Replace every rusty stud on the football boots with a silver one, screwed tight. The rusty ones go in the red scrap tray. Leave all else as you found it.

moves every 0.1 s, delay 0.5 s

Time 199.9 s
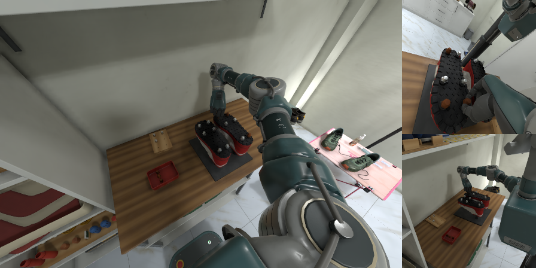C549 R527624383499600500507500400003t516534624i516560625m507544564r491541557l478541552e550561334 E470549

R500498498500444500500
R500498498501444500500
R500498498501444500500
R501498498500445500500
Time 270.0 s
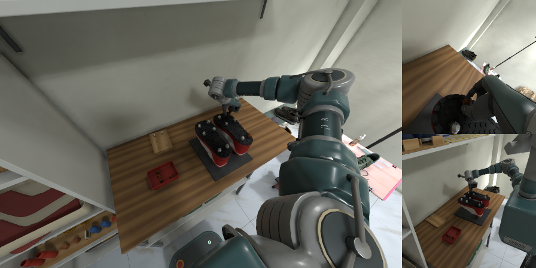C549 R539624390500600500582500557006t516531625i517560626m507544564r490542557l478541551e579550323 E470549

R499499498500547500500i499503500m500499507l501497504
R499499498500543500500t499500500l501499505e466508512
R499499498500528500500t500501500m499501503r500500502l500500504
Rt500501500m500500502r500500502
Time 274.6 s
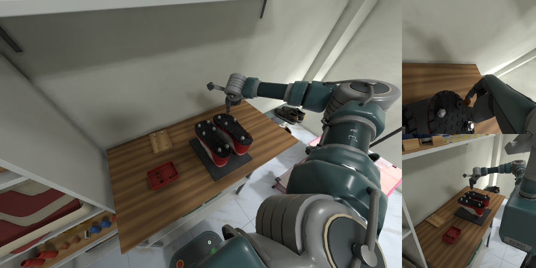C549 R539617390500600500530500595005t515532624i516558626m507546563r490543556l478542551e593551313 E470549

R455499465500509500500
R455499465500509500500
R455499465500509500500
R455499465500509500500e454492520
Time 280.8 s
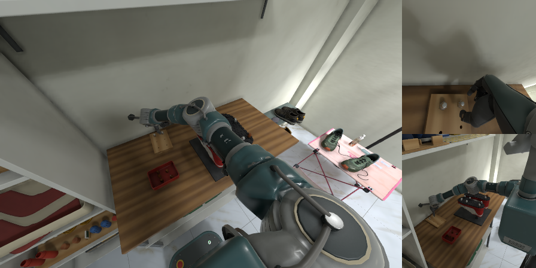C549 R441657392500600500510500600024t515520624i515573626m507544574r490540566l479540559e503573327 E470549

R500513496
R500515496500501500500t500505500i500494500
R500510498500501500500t500504500i500494500
R500506498t499504500i500494500
R500503498t499504500i500494500
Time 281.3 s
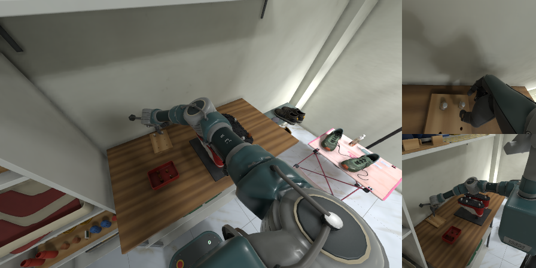C549 R440658393500600500508500600024t515520624i515573626m507544574r490540566l479540559e504574327 E470549

Rt500504500i501494500
Rt500504500i501493500
Rt500504500i501492499
Rt500501500i501494499
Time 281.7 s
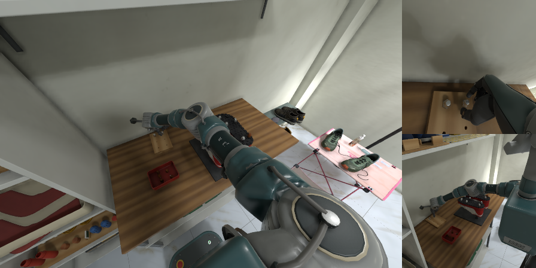C549 R440663392500600500509500600014t516526624i515566626m507544574r490540566l479540559e502578326 E470549

Rt501505498i501493497m500500499
R500500497t501510497i502490496m500500497r500500497l500500498
R500494497t501513496i502488495
R500488498i502488496m500500497r500500497l501500497
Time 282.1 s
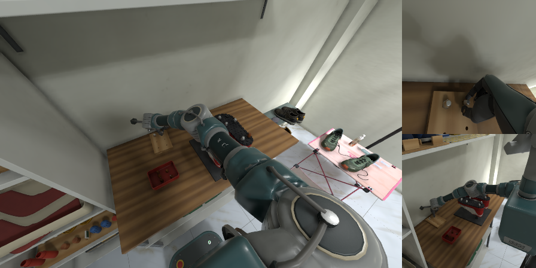C549 R440664393500600500510500600007t515530625i516560626m507544574r490540566l479540559e501578325 E470549

R501489503m500500497r500500497
R501496506m500500497l501501498
R501505505m500500497r500500497l500500498
R500510501
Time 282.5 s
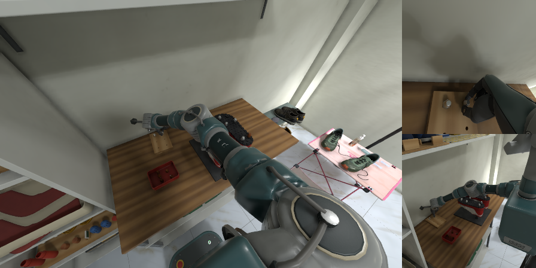C549 R440664392500600500510500600005t515531624i516558626m507544573r490540565l479540559e501578325 E470549

R500511498t502512497m500500497r500501497l500500498
R500508497
R501508497m500500497r500501498l500501498
hold
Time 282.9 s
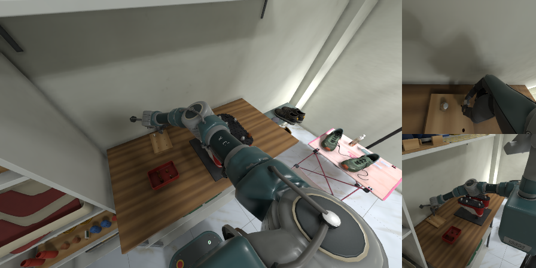C549 R441661394500600500510500600005t515531624i516558626m507544569r490540561l479540555e501577326 E470549

Rm500501498r500501498
hold
hold
R500496497
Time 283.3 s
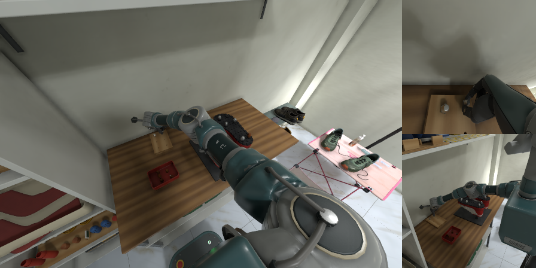C549 R440663395499600500510500600005t515531624i516558626m507544566r490541558l478540553e499580324 E470549

R501486497
R506471498
R513458498
R526455498500499500500
R537459497500498500500
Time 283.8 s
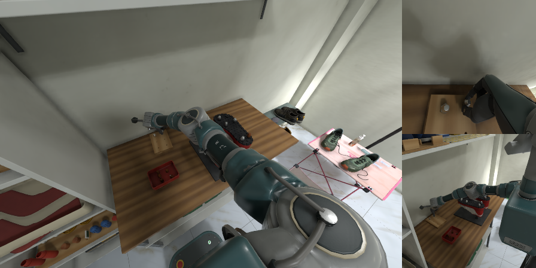C549 R440664395499600500510500600005t515531624i516557625m507545563r490542556l478541551e499580324 E470549

R546464497
R549467497499498499500
R550470497499498499500
R550470497
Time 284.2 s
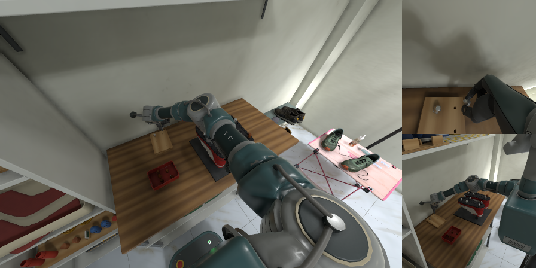C549 R444652394499600500510500600006t515531624i516557626m507545563r490542556l478541551e506571329 E470549

R550470497499498500500
R550470497e552480493
R551471497e550483490
R551472496500498499500e549486487
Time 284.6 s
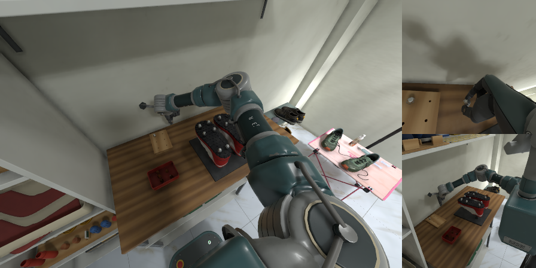C549 R462638393500600500507500600005t515531624i516557626m507545563r490542556l478541551e527558335 E470549

R552475497
R553479497500498500500
R555485497
R556490496499498500500
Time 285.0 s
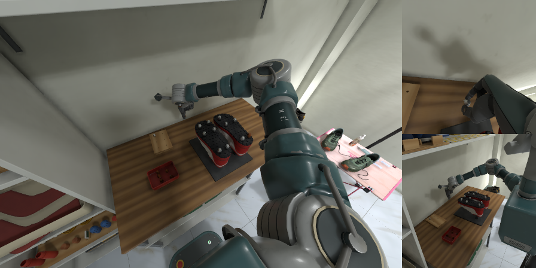C549 R482626393499600500505500600005t515531624i516557626m507545563r490542556l478541551e549549334 E470549

R557496496
R556499497500498500500i501490497m500500499r500501500l500501499
R552501497
R546500497500499499500
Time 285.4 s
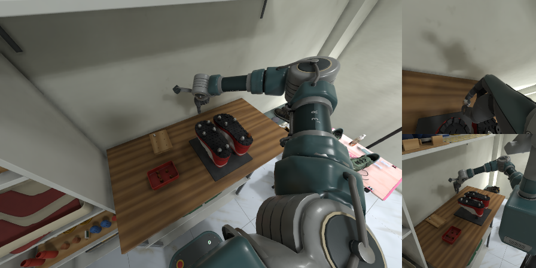C549 R503617392499600500502500600005t515531624i516557626m507545563r490542556l478541551e570545328 E470549

R535500497500499499500
R524500498
R512500498500499500500
R504499499
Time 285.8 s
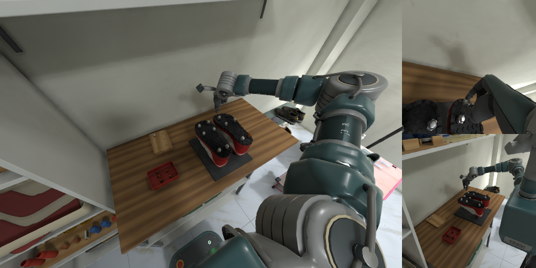C549 R525615391499600500500500600005t515532624i516558626m507545563r490543556l478542551e588548317 E470549

hold
hold
hold
R499509499
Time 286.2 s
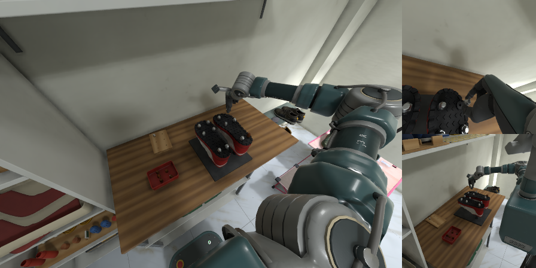C549 R538616390500600500499500600005t515532624i516558626m507545563r490543556l478542551e597552309 E470549

R498517500
R498519500
R499512501
R499508499
R499505499
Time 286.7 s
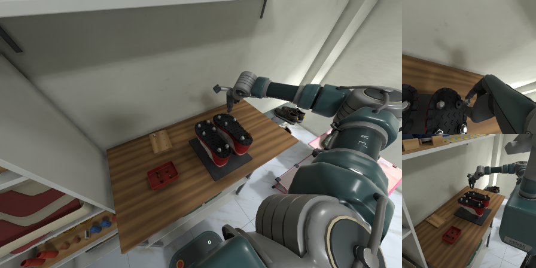C549 R539616390500600500498500600005t515532624i516558626m507545563r490543556l478542551e598553308 E470549

R499504499
R500503499500502500500
R500503499500512500500
R500503499500524500500
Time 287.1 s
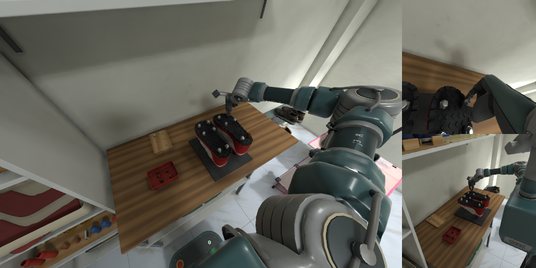C549 R539622391500600500498500600005t515532624i516558626m507545563r490543556l478542551e597553309 E470549

R499503499500536500500
R499502499500544499500
R499502499500548499500
R499501499500549499500
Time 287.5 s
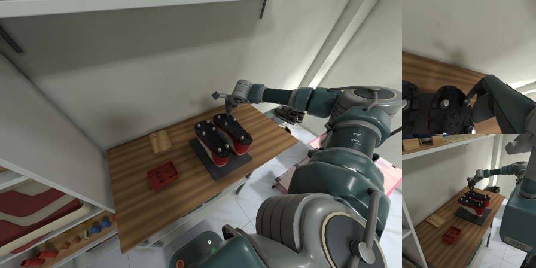C549 R538623391500600500499500600005t515531624i516557626m507545563r490543556l478542551e596553310 E470549

R499501499500549499500t505513496e459496526
R499500499500549499500
R498499499500549500500e457498522
R498499499500550500500
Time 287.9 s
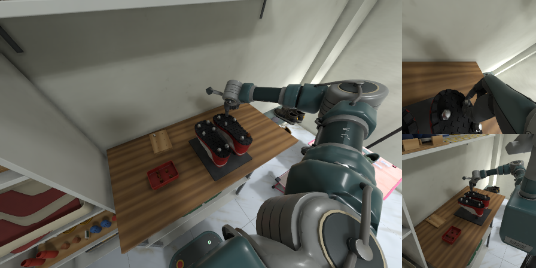C549 R538624392499600500542500591005t514531624i516557626m507545563r490543556l478542551e589552317 E470549

R498498500500550500500
R498498499500546500500
R498498499500530500500
hold
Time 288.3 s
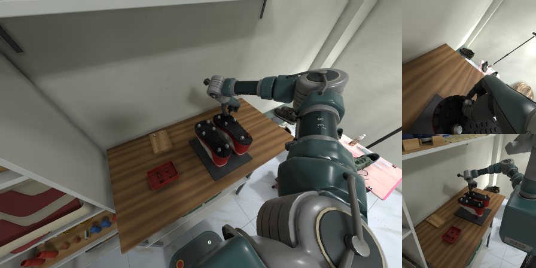C549 R539624391500600500589500545005t513531624i516558626m507545563r490543556l478542551e575551326 E470549

Rt505510497i502486495
hold
R498499500
Rt502505499i501493498
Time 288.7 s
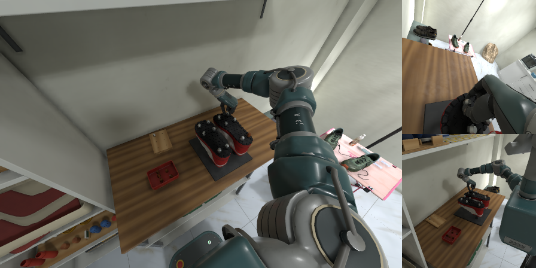C549 R539623391500600500598500480005t513533624i515559626m507545563r490543556l478542551e561552332 E470549

R498498500501499500500t499500500i500500501
R499498500501497500500t500499500i500501500
R499499499500495500500t500498500i500500499
R500500498500483500500t500497500i500500499
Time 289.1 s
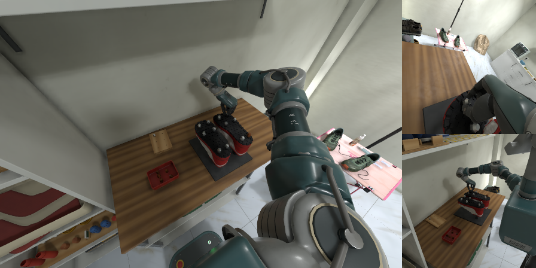C549 R539623391500600500595500470005t515533624i515559626m507545563r490543556l478542551e559553333 E470549

R500499498500463500500t500497500i500501499
R501499498500448500500t500494500i499507499m500499504r500499502l501499503
R501499497500443500500t501496501i500507499r500498506l500499503
R501500497500442501500i500504499m499499508r500499505l501498506e544495478
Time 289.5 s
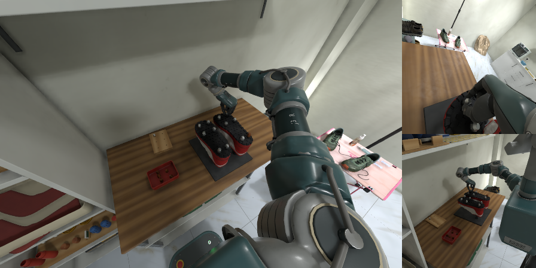C549 R539623391500600500596500471006t514533624i515562627m507545562r490543556l478542551e559553332 E470549

R501500498500442501500i500499500m499500505r500499503l500499504
R501500498500442501500m500498504r500500502l500500503
R501501498500442500500m500499503r500500502l500500502
R500500498500444500500m500500502r500500502
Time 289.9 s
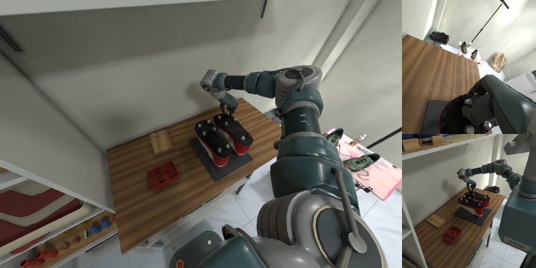C549 R539623391500600500599500515012t514529624i515565626m507545563r490543557l478541551e568551329 E470549

R500500499500448501500i500499500m500501502r500500502
R500499499501455502500r500500502l501500501
R501499500501473501500m500501502
R501498500501490501500r500499501
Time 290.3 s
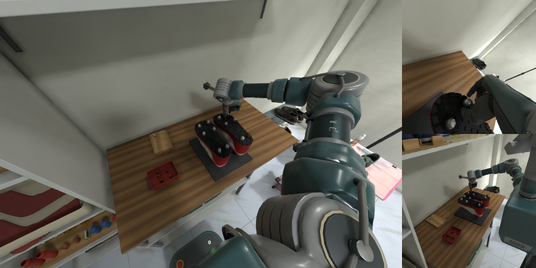C549 R539624390500600499557501582015t515526625i515569625m506543571r490541562l478540557e586550319 E470549

Rr500499501l500499501
hold
Rt500502500i500499500
R500500499500497500500t500506500i500494500
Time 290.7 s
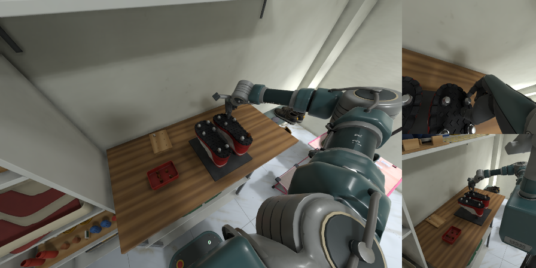C549 R539624390501600499488501599015t515526625i515568626m506543573r490541565l478540558e598554308 E470549

R499500499500493500500t500506500
R499500499500491500500t500506500i501494500
R499499499500493500500t500506500i501494500
Rt500501500i501494500
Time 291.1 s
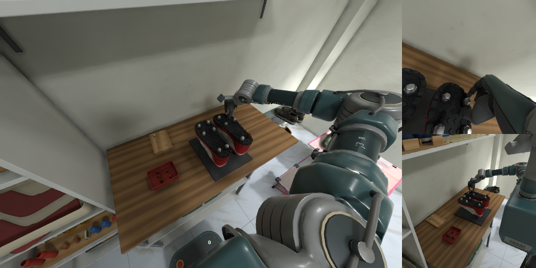C549 R539624390500600500479500598015t515526625i515568626m506544574r490540566l479539560e599555307 E470549

R499499499500500500500t500505498i500495498
R499500499500504500500t500512496i501490496m500500498r500501498l500501498
R500500498500507500500t501519494i502485494m500500497r500500497l501500497
R500499498500514500500t502519493i503485494m500500497r500500497l501500497
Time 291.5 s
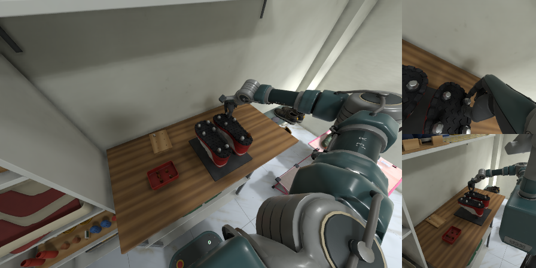C549 R539624391500600500472500596007t515531625i515562626m506544574r490540566l479539560e599555307 E470549

R500499498500523500500i503484494m500500497r500500497l501501497e493494506
R499499498500533500500t502518494m500500497r500500497l501500497
R499498499500542499500m500500497r500500497l500500498
R499499499500548499500m500500497r500500497l500500498
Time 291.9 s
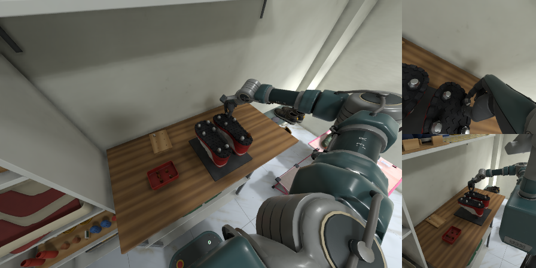C549 R539624391500600500471500596005t515532625i516559625m506544574r490540566l479539559e599555307 E470549

R499498499501551499500
R499498498501551499500t504518494m500500497r499501497l500501498
R499498499500551500500e458493528
R499498499500551500500t506518494i502485494m500500497
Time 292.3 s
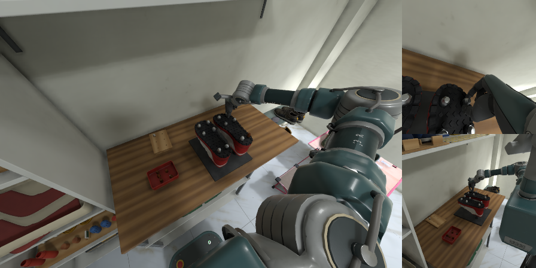C549 R539624390499600500493500600003t515534624i516559625m506544570r490540562l479540556e597553309 E470549

R498498499500551499500m500500497r500501499l500501499
R498498499500551499500
R498498499500551500500
R498498499500551500500m500501500r500502499
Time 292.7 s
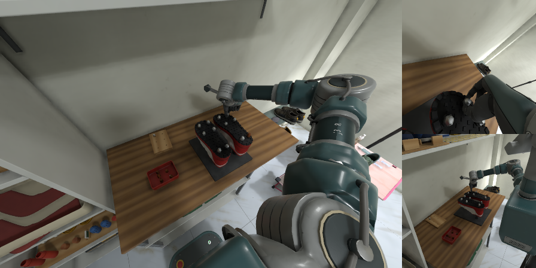C549 R539624390500600500563500578004t513533624i516559625m507544567r490540558l479540553e585551320 E470549

R498498499500551501500
R498498499500539501500
R499498499500520501500
R499498499
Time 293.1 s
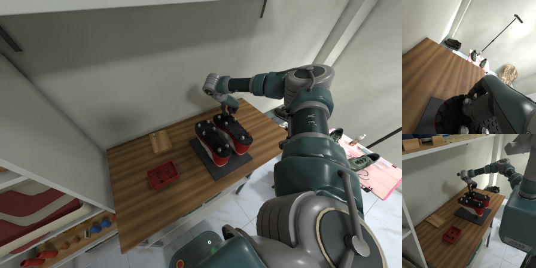C549 R539624390500600500598500518004t513533624i516559625m507544563r490541557l478541551e569550329 E470549

hold
hold
R499498499500499500500t504512496i501488496
R499498499500497500500t501504499i500497499
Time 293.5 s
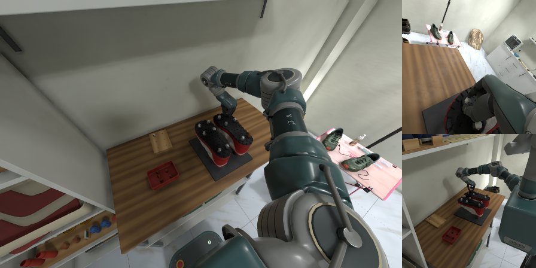C549 R539624390500600500589500454004t514534624i516560625m507545563r490543556l478541551e556554333 E470549

R499498499500495501500t500499500i500501500
R500498499500490501500t500498500i500501500
R500498499500473501500t500498500i500501500
R501499498500455500500t500497500i500501500
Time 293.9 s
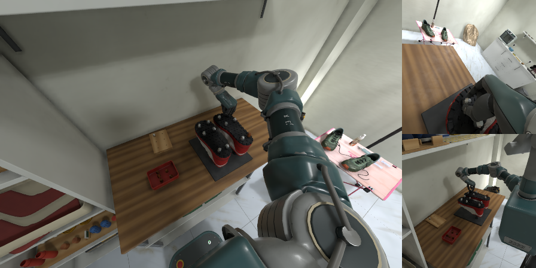C549 R539624390500600500587500450004t514534624i516560625m507545563r490543556l478541551e555555333 E470549

R501499498500445500500t500494500i500505499m500500502r500499502l500499501
R501500498500443500500t501495500m500498504r500498504e540488483
R501500498500442500500i500503500m500498507r500497505l501498505
R500500498500442500500m500500505r500499506
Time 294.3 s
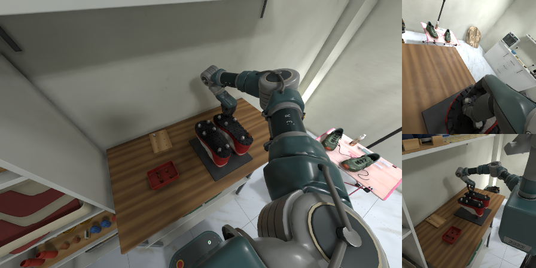C549 R539624390500600500590500457007t514532624i515562626m507545563r490543556l478541551e557554333 E470549

R500500498500442500500m500501504
R500500499500442501500m499501503r500500504l500500502
R501499499500442501500l500500502
R501499499500446501500m500500502
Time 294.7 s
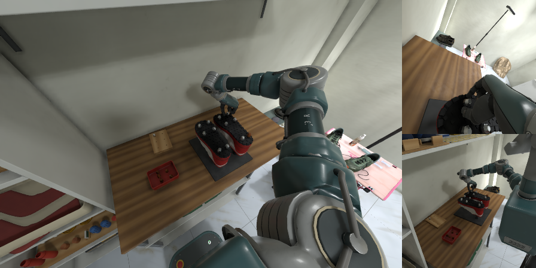C549 R539624390500600500597500524014t514527624i515567625m507545565r490542558l478541552e570550328 E470549

R501498499501465501500r500500501l500500502
R500499500501486501500
Rm500499501
hold
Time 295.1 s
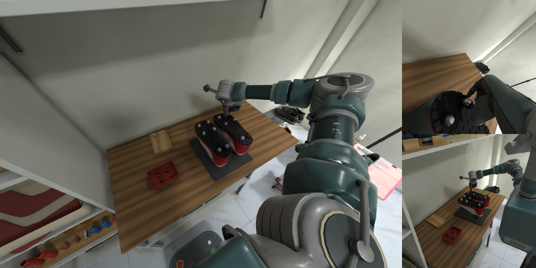C549 R539624390500600500549500587015t514526624i515568625m506544571r490541564l479539557e588551317 E470549

hold
R501499498500495500500t501505500i500495500
R500498499500490500500
R500498499500491500500t500505500i500495500
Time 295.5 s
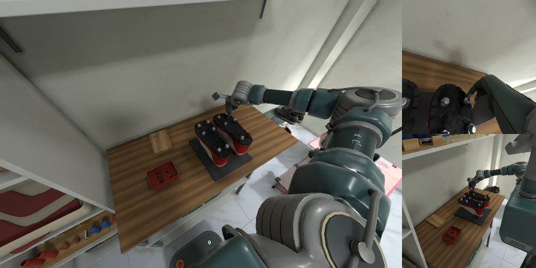C549 R539624390500600500499500600015t514526624i516568626m506544573r490540566l478539559e597554309 E470549

R499498499500494500500t500504500i500494500
R499499499500498500500t500504500i500494500
R499499499500501500500t500500499i500497500
R500499498500505500500t500506498i501494498r500500499
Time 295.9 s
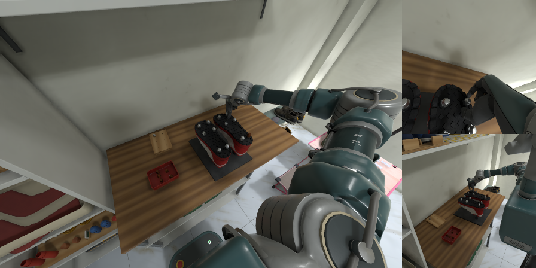C549 R539624390500600500497500600013t515527624i516566626m506543574r490540566l478539559e597554309 E470549

R500499498500510500500t501513496i502488495m500500497r500500497l501500497
R499499498500518500500t502517495i503484494
R499499498500527500500m500500497r500500497e486492513
R499499498500539500500t502516495m500500497r500500497l501500498
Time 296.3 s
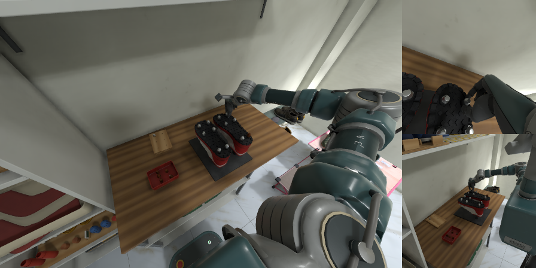C549 R539624391500600500488500599005t515532625i515560626m506543574r490540566l478539559e598554308 E470549

R499499498500549499500i502484494m500500497l501501498
R499499498500554499500t503516495m500500497r500500497l500500498
R499499498501555499500m500500497l500500498
R499498499501555499500m500500497r500500497l500500498
